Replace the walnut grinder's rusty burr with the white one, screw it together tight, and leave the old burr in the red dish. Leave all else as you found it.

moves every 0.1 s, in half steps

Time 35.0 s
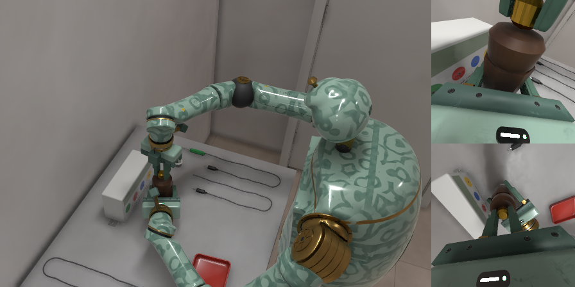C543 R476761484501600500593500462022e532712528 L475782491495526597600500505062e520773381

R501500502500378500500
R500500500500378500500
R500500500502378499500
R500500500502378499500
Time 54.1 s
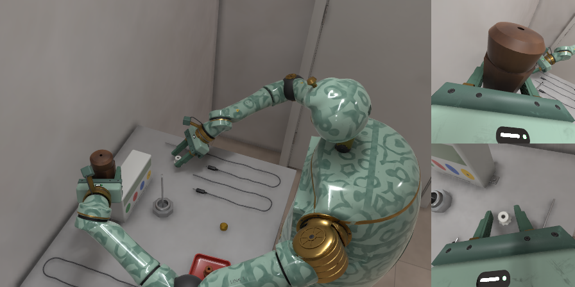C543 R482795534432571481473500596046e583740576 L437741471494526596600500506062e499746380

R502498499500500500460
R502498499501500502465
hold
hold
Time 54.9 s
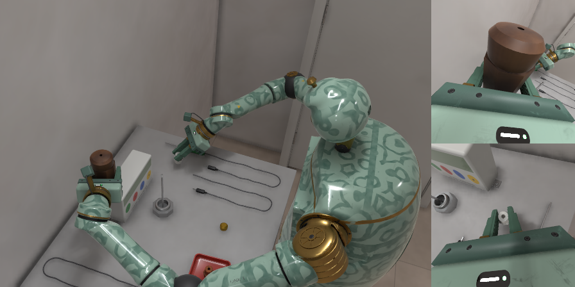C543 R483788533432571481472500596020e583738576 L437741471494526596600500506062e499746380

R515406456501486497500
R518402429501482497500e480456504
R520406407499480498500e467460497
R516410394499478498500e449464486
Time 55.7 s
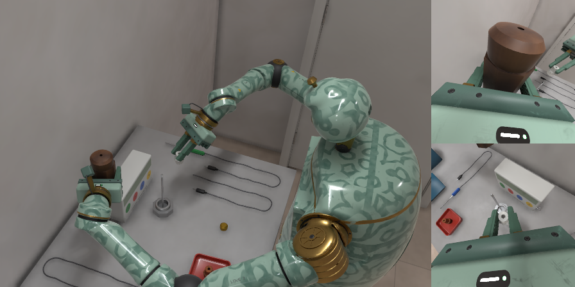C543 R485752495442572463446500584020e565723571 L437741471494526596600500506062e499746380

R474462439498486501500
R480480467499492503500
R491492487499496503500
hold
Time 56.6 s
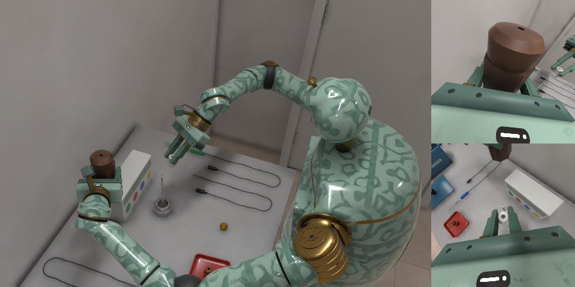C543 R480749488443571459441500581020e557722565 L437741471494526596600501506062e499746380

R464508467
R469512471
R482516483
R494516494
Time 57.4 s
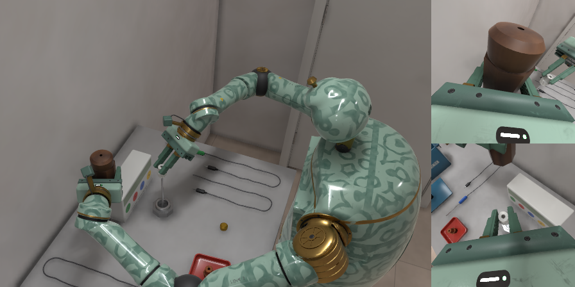C543 R473753482443571459441500581020e551724560 L437741471494526596600500506062e499746380

R500524500
R500552500
R502576499
R502588499
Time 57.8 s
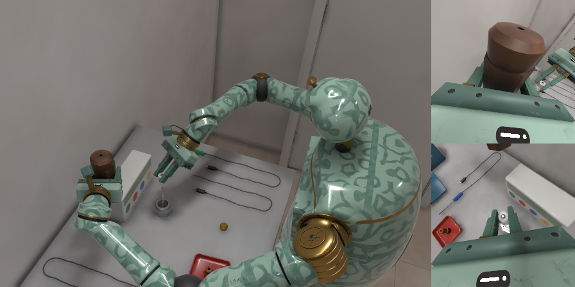C543 R473765482443571459441500581020e552729559 L437741471494526596600500506062e499746380

R502596499
R502596499e511546492
R501588502
R500578500
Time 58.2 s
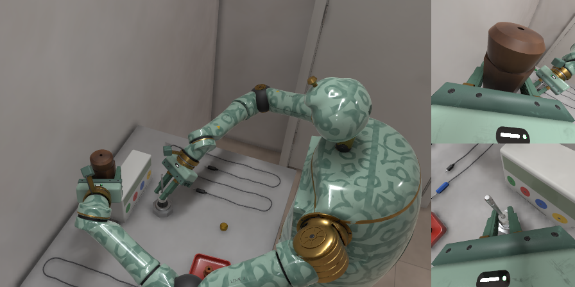C543 R473785482443571459441500581020e554740557 L437741471494526596600501506062e499745380

R502556499
R502534499
R501514502
R501504502500500500526
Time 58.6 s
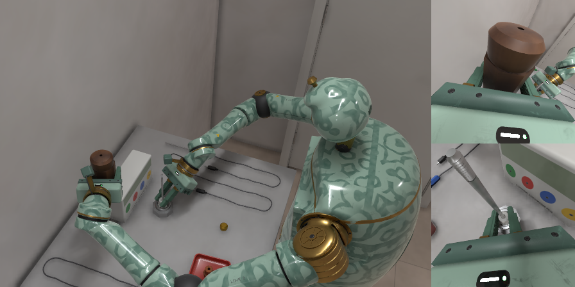C543 R473792482443571459441500581020e556744556 L437741471494526596600500506062e499745380

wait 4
R502500499
hold
hold
hold
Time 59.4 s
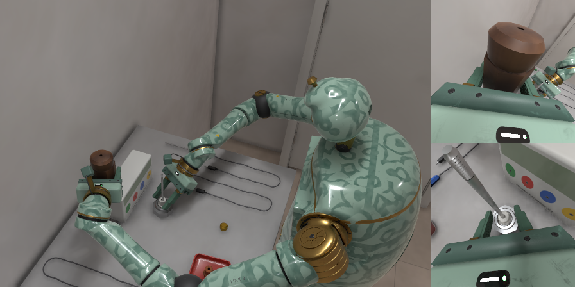C543 R473792483443571459441500581046e556745556 L437741471494526596600500506062e499745380

R521488514
R543480529502500499500
R577478545511494492500
R603486549523488483500
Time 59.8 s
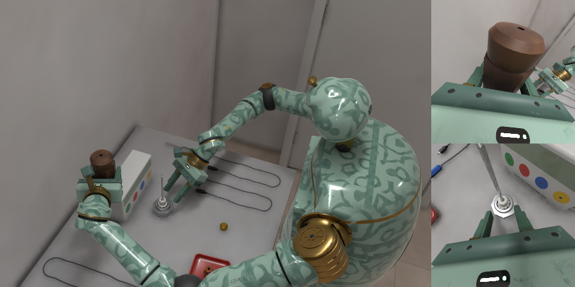C543 R485788489447575461439498579046e561741563 L437741471494526596600500506062e499745380

R625496535534482475500
R639504509540478469500
R632504472542476464500e455442483
R620500440541474462500e416446445
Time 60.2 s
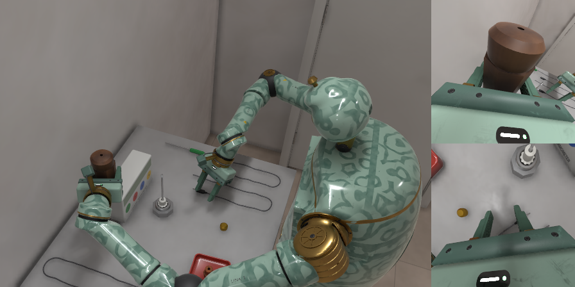C543 R511788488470593478427492568046e561730567 L438741471494526596600501506062e499745380

R596496412540474460500e387452404
R574496397536474460500e383462372
R546504409529478466500
R526512438521482475500
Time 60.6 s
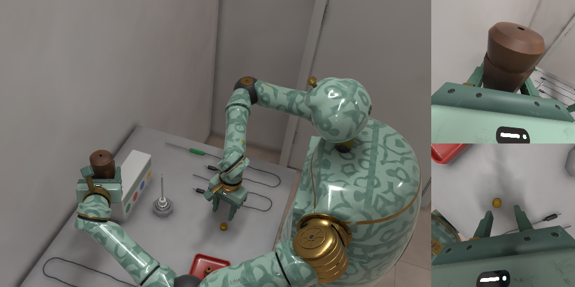C543 R524789470496600498415498553046e540723545 L437741471494526596600500506062e499745380

R513510470510490485500
R506504490503496494500
R502502499
hold
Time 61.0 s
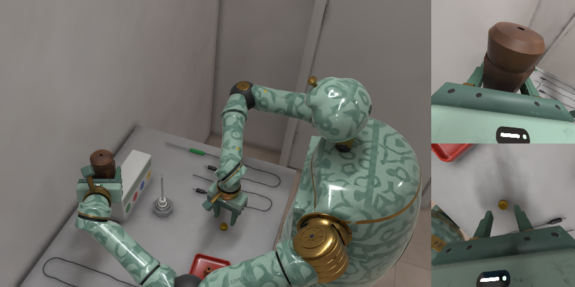C543 R525790468501600500414501550046e536722538 L437741471494526596600501506062e499745380

hold
hold
hold
R502520499 L521498509
R502542499 L544498522
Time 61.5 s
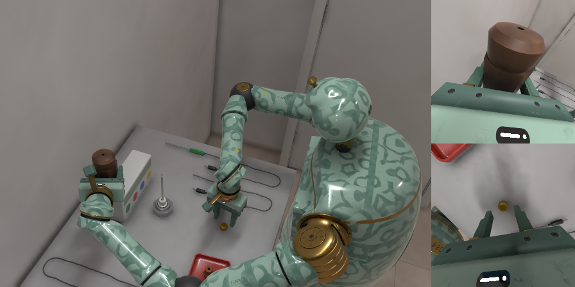C543 R525793468501600500414501550046e536723538 L440741472494526596600500506062e499746380

R500548500 L570498537e518534491
R500540500 L590496549e520538494
R502526499 L606496557
R502510499500500500460 L612500560
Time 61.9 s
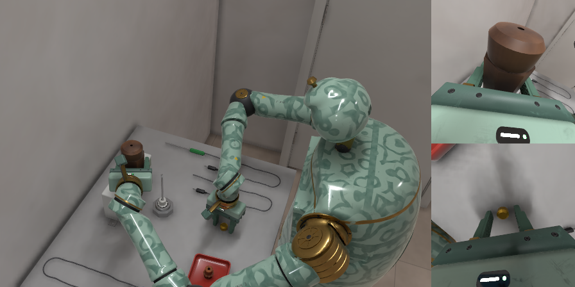C543 R525800468501600500414501550045e537729537 L459741483494526596600501506062e503753378

R502500499500500500460 L607512556
R502498499500500500468 L595528549
L559554530
L525576512
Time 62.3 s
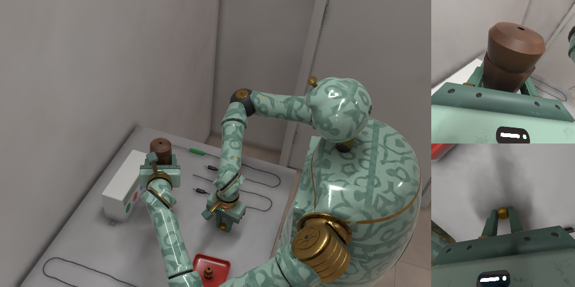C543 R525800468501600500414501550024e537729537 L475750491495526596600500506062e508760379

R500500500 L504590500
L499586498
L500572500
L502554499
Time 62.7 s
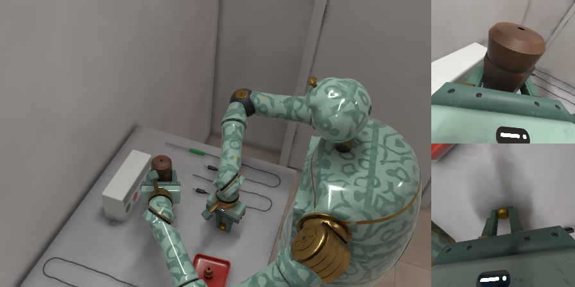C543 R525800468501600500414501550024e537729537 L475766491495526596600500505062e514767379

L502538499
L502526499
L502514499
L502506499
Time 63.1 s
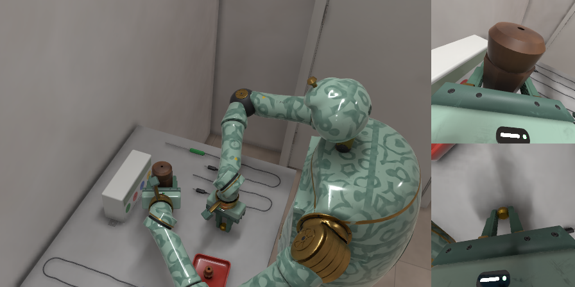C543 R525800468501600500414501550024e537729537 L475771491495526596600500506062e516769379

L500500500
hold
hold
hold
R502478499500498500500 L502512499
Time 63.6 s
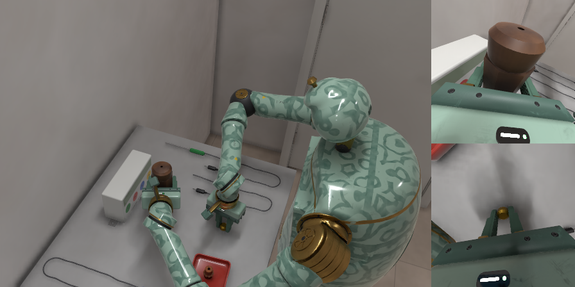C543 R525800468501600500414501550024e537729537 L475772491495526596600500506062e516769379

R500452500500496500500 L502528499
R495422498500488500500 L503538501
R488402499500480500500 L502538499
R474390498500468500500 L502530499
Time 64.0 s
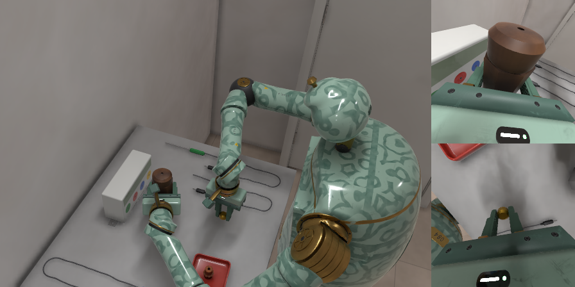C543 R523783468501600500409501540024e536719538 L475779491494526596600500506062e518772379

R458388498500456500500 L502520499
R439396501502444499500 L503516501
R421408506500432500500 L502514499e508508507
R408426515500422500500 L500508500
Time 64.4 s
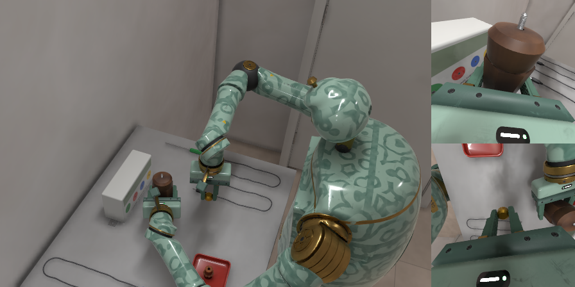C543 R509762468501600500400501498024e536702535 L475782491495526596600500506062e520773380

R402442528500416500500
R399460541501412502500
R399472550499410503500
R402482559499414503500
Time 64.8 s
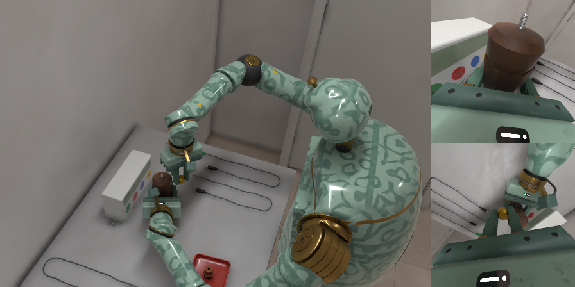C543 R488755477501600500420501440024e536694531 L475782491495526596600500506062e520773380

R408490561501422502500
R423500551501440502500
R442506536503460501500
R466506521503478501500
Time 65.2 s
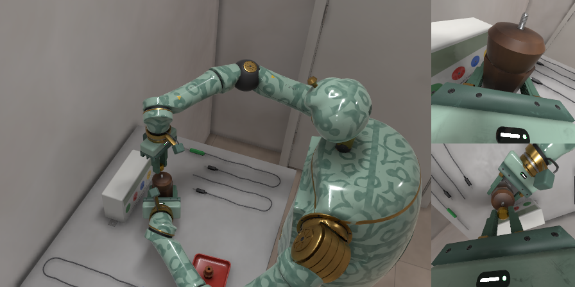C543 R473754486501600500448501415024e534694525 L475782491495526596600500506062e520773380

R486504508
R496502502
hold
hold
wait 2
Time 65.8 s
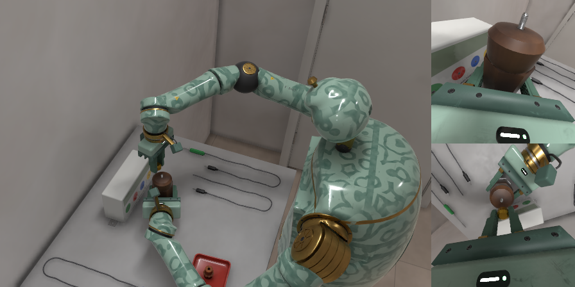C543 R472755486501600501450501414024e533695524 L475782491495526596600500506062e520773380

hold
R501500502
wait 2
R500500500
hold
R502500499
R512504493
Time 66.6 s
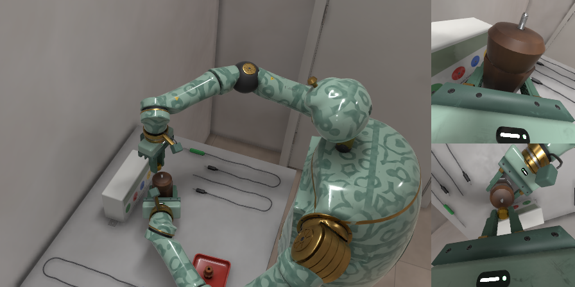C543 R473755486501600501450501414024e533695524 L475782491495526596600500506062e520773380

R520512487
R518518488
R511520492
R505520497
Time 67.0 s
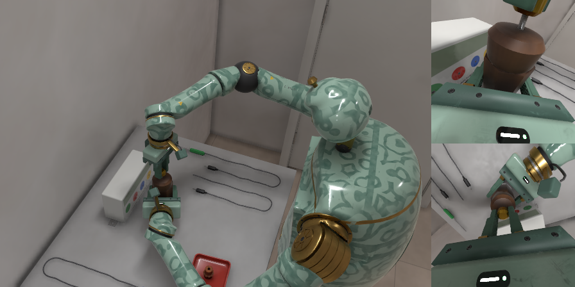C543 R476759484501600501450501414024e534696526 L475782491495526596600500506062e520773380

R502518499498506501500
R500510500498548501500e496518505
R500504500500594500500
R500502500500618500500
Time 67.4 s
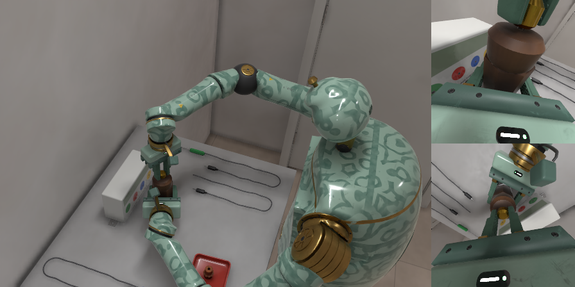C543 R476761484501600501418501443023e533699527 L475782491494526596600500506062e520773380

R500502500500624500500
R500502500500624500500
R500502500500624500500
R500502500500624500500
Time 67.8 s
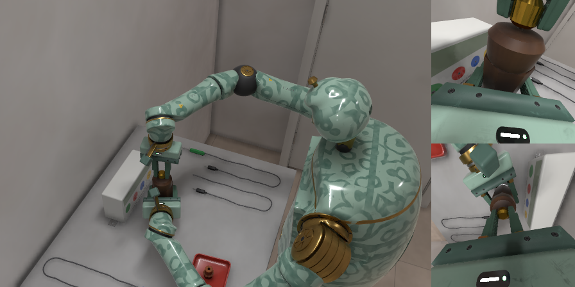C543 R476761484501600500404501528023e533700527 L475782491494526596600500506062e520773381

R498502501501624502500
R498502501501624502500
R498502501501624502500
R500502500500624500500e497522504
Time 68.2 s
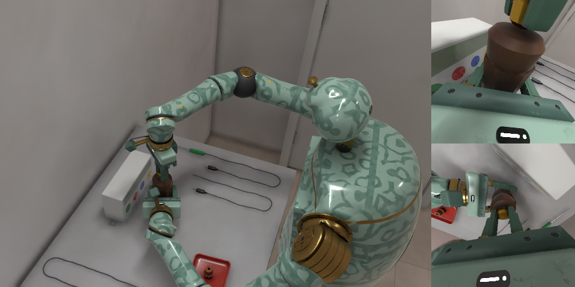C543 R476761484501600500461500592023e533702528 L475782491494526596600500506062e520773381

R500504500501622502500
R500504500501622502500
R500504500500624500500
R500504500500624500500
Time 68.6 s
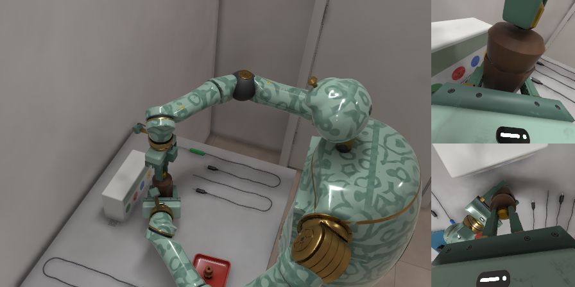C543 R476761484501600500547499588023e533706528 L475782491494526596600500506062e520774380

R500504500500624500500
R500504500500624500500
R500504500500624500500
R500504500500624500500
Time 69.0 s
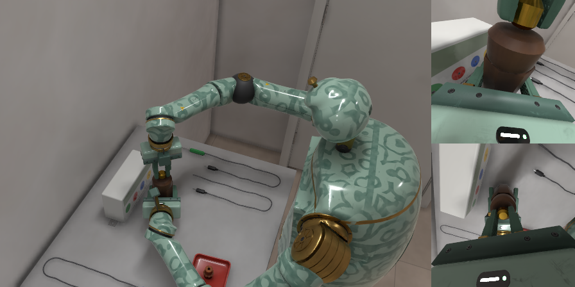C543 R476761484501600500598499520023e532708528 L475782491494526596600500506062e520774380

R500504500500624500500
R500504500501624502500
R500504500501624502500e499528498
R500504500500624500500
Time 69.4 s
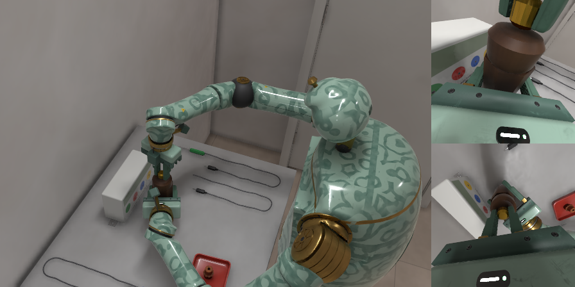C543 R476761484501600501577500436023e532712528 L475782491494526596600500506062e520773380

R500504500498616501500
R500504500498574501500
R500504500500528500500
hold
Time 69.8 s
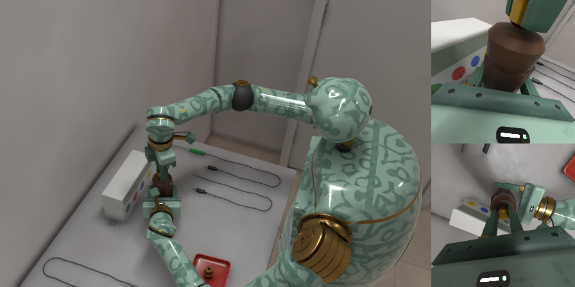C543 R476761484501600500543500410023e532715528 L475782491494526596600500506062e520773380

hold
R500500500
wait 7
R500502500500498500511
R500504500500488500500
